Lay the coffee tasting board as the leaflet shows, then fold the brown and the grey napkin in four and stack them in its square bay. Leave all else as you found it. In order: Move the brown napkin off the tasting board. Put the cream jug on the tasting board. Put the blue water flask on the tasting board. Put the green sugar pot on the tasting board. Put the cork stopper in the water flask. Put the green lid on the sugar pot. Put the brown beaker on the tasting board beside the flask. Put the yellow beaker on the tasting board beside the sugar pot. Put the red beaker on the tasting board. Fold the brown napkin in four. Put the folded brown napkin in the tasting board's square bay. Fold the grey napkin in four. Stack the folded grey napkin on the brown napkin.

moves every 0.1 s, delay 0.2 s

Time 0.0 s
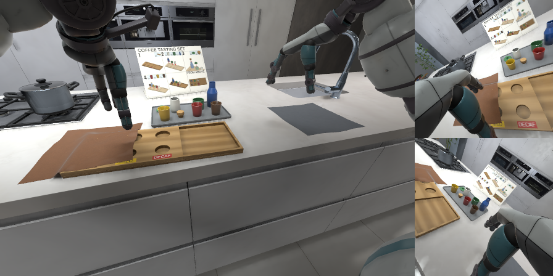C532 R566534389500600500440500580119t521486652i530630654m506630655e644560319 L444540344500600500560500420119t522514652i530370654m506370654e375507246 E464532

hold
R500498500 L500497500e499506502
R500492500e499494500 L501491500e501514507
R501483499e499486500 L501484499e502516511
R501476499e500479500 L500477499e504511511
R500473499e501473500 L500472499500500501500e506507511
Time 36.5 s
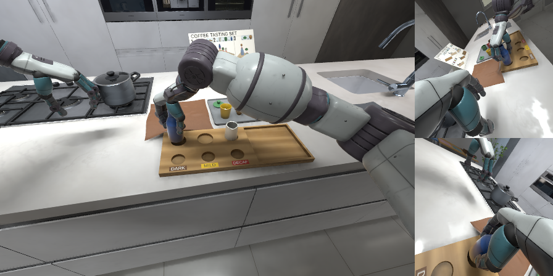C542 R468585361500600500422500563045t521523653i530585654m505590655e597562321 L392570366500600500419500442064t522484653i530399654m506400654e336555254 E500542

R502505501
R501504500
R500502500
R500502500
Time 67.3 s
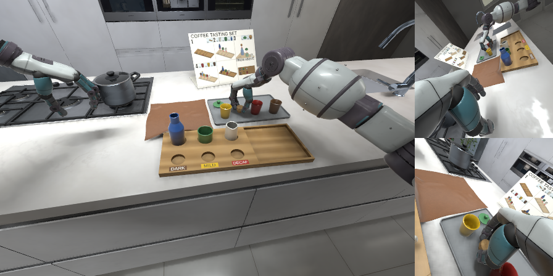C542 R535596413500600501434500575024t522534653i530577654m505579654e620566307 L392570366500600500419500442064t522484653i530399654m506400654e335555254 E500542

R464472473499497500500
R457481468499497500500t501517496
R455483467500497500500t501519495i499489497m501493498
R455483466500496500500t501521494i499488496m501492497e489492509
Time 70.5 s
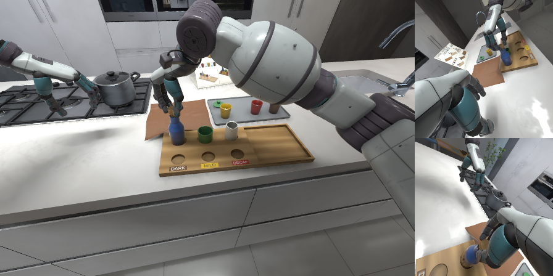C542 R469569362500600500423500563024t522534653i530577654m505579655e595556323 L392570366500600500419500442064t522484653i530399654m506400654e336555254 E500542

R500506500
R500506500
R500506499
R499506499
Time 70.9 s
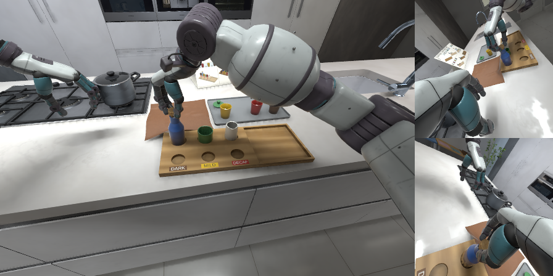C542 R469570362500600500423500563024t522534653i530577654m505579655e595557323 L392570366500600500419500442064t522484653i530399654m506400654e336555254 E500542

R499504500
hold
R500502500t501517496i499490497m501493498
Rt502520494i499488496m501493497
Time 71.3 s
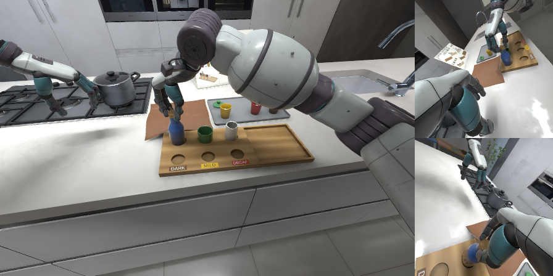C542 R469572362500600500423500563024t522534653i530577654m505579655e595558322 L392570366500600500419500442064t522484653i530399654m506400654e336555254 E500542

Rt502519494i499489496
Rt501509498i500495499m500497499
Rt500499500i501500500m500500501
Ri500501500m500501500
Rt500499500i500501500m500501500
Ri500501500m500501500
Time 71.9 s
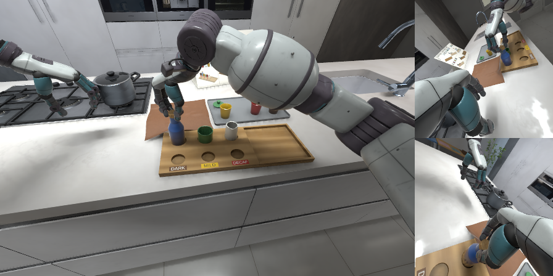C542 R469572362500600500423500563025t522533653i531577654m505580655e595559322 L392570366500600500419500442064t522484653i530399654m506400654e336555254 E500542

Rt500499500i500502500m500502500
Rt500495500i500508500m500507500
Rt500491500i499511500m500511499
Rt500493500m500508499
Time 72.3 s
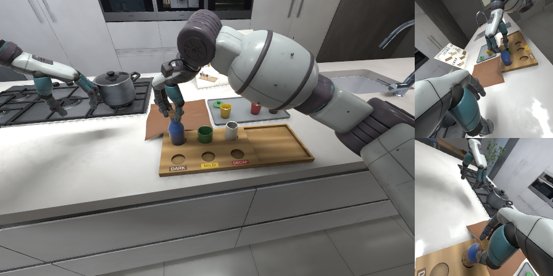C542 R469573362500600500423500563029t522531653i531579654m505582655e595559322 L392570366500600500419500442064t522484653i530399654m506400654e336555254 E500542

Rt500498500m500503500
hold
R500499500t500503500m500500501
R501490502t500506500i500497500m500497500
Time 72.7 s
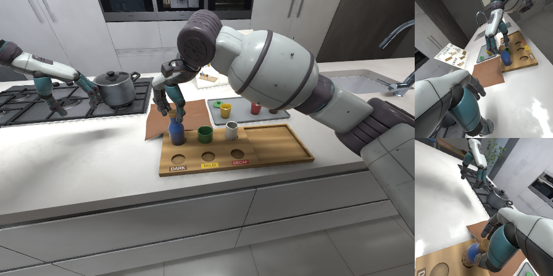C542 R469573362500600500423500563045t522525653i530590654m505591654e595559322 L392570366500600500419500442064t522484653i530399654m506400654e336555254 E500542

R502478504i500496500m500495500
R509473515500501500500t500504500m500494499
R517478528500502500500t499500500i500501500m500499500
R525491541500503500500t500506499i500497499m500498499
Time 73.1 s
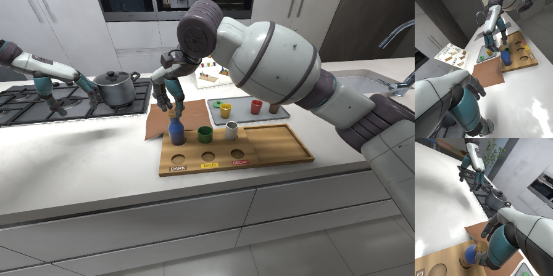C542 R470567363500600500423500563037t522530653i530587654m505587655e595557323 L392570366500600500419500442064t522484653i530399654m506400654e336555254 E500542

R528505547500503500500t500498500i500501500m500502500e510500496
R529515549500504500500t500495500i500504500m500504500e509503496
R529517549501504499500t500498501i500502501m500500501e508504496
R529518548501504499500t500502500i500497500m500497500e505506497
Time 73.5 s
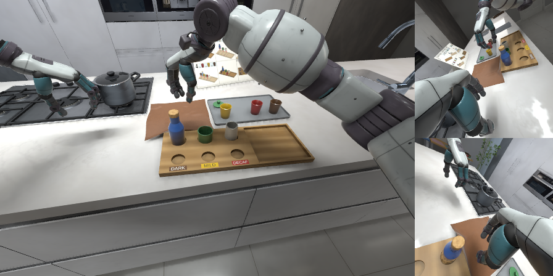C542 R480565379500600499425500566034t522532653i530586654m505586654e597554322 L392570366500600500419500442064t522484653i530399654m506400654e335555254 E500542

R529518548501503500500t500505500i500497500m500498500e503506498
R529518549501503500500t500501500i501500500m500499500e502505498
R529518549501504500500t500501500i500499500m500499500
R529518548501504500500t500504499i500497499m500498499
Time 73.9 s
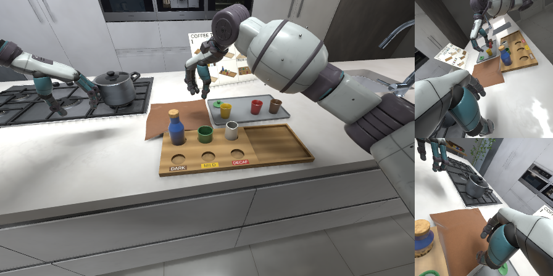C542 R491572399500600499428501570033t522532653i530586654m505585654e599556321 L392570366500600500419500442064t522484653i530399654m506400654e336555254 E500542

R528519548501503500500t500499500i500501500m500499500
R527519547501503500500t500499500i500501500
R526522545501503499500t500503500i500499500m500499500
R520523535501503499500t501508498i500495499m500497499e490502503
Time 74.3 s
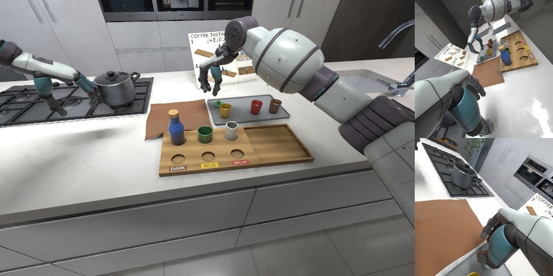C542 R503579419500600499432501573031t522533653i530585654m506584654e596557322 L392570366500600500419500442064t522484653i530399654m506400654e336555254 E500542

R513523522t501509498i500494499e495505500
R506516510502501500500t500496501i500500501m500501501e500505499
R502508503m500502501
Ri500503501
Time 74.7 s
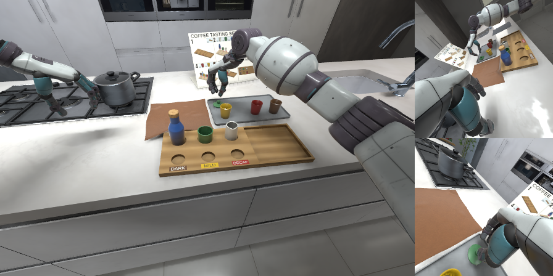C542 R510589432500600499434501575022t522539652i530581654m506582654e592559323 L392570366500600500419500442064t522484653i530399654m506400654e336555254 E500542

hold
hold
R500508500
R501519500
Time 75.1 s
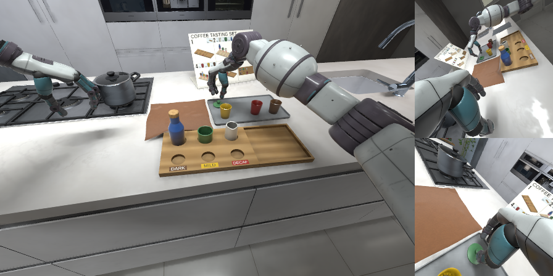C542 R510589432500600500434500575032t522532653i530584655m505584655e592560323 L392570366500600500419500442064t522484653i530399654m506400654e336555254 E500542

R501526499
R501525500
R500517500
R500508500
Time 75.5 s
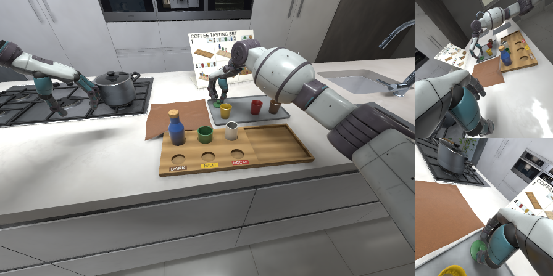C542 R510597432500600500434500575032t522532653i530584655m505584655e592563322 L392570366500600500419500442064t522484653i530399654m506400654e335555254 E500542

hold
Rt500502500i500499500m500499500
Rt500506500i500496500m500496500
Rt500507500i500495500m500495500
Ri500495500m500495500
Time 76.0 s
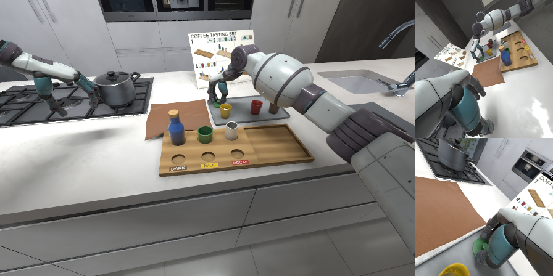C542 R511600432500600500434500575031t522533653i530584655m505584654e592565322 L392570366500600500419500442064t522484653i530399654m506400654e336555254 E500542

Rt500506499i500495500m500495500
Rt500506499i500495500m500495500
Rt500506500i500495500m500495500
Rt499500500i500495500m500495500
